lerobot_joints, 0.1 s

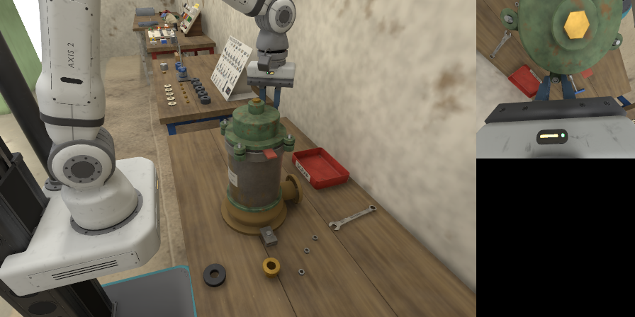R joints -9 10 110 0 60 126, 501 69 294, 0 0 -100, -89 46 0, 22. Torso joints 434. Base. Camera 260 -515 582, 21 79 -58, 96 -26 -2
{"j1.pos": -8.8, "j2.pos": 10.1, "j3.pos": 110.2, "j4.pos": 0.3, "j5.pos": 59.6, "j6.pos": 126.1, "grip.pos": 20, "t1.pos": 434.4, "forward.pos": 0.0, "left.pos": 0.0, "turn_left.pos": 0.0}

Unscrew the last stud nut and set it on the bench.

{"j1.pos": -8.8, "j2.pos": 10.0, "j3.pos": 110.3, "j4.pos": 0.2, "j5.pos": 59.5, "j6.pos": 155.6, "grip.pos": 20, "t1.pos": 434.4, "forward.pos": 0.0, "left.pos": 0.0, "turn_left.pos": 0.0}
